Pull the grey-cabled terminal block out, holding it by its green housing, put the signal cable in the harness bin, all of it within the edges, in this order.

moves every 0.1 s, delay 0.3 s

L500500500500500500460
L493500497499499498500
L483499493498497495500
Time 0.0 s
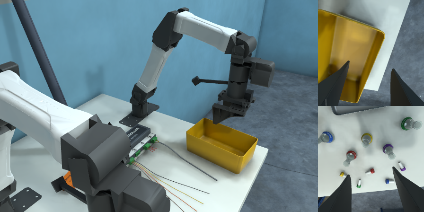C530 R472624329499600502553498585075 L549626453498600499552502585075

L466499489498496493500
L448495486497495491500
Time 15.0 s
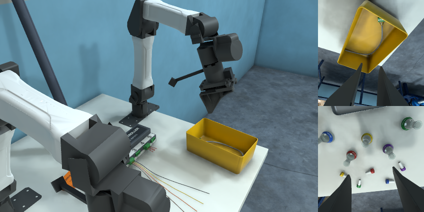C530 R472624329499600502553498585075 L540613444533594486536501593031

hold
hold
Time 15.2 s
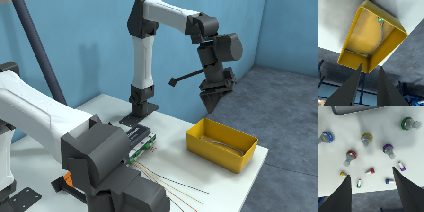C530 R472624329499600502553498585075 L540613444533594486536501593031

hold
hold
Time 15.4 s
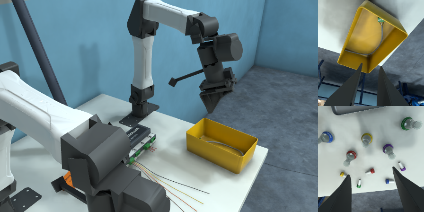C530 R472624329499600502553498585075 L540613444533594486536501593031

done
